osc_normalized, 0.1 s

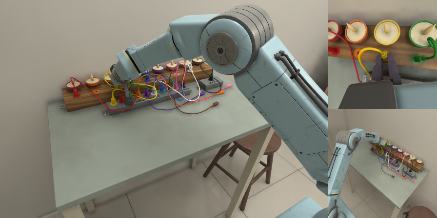R 764 273 862, 69 18 -70, 26 -96 1, 11. Base. Camera 91 419 1244, 71 -38 -60, -45 -89 2

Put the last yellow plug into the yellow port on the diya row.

[0.000, 0.000, 0.000, 0.000, 0.000, 0.000, 1.00, 0.000, 0.000, 0.000]
